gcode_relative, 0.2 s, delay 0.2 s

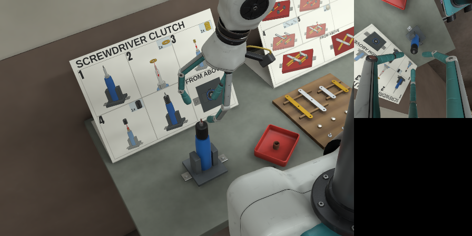R 426 2 239, 21 21 -95, -49 87 8, 59, tips 0 -36 199, 31 18 200, -31 18 199. Camera -134 211 816, 68 -17 -71, -34 -93 -10

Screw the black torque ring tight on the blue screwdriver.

G91 G1 X-2.9 Y-3.6 Z4.9 A1.3 B-1.6 C0.4 S59.3
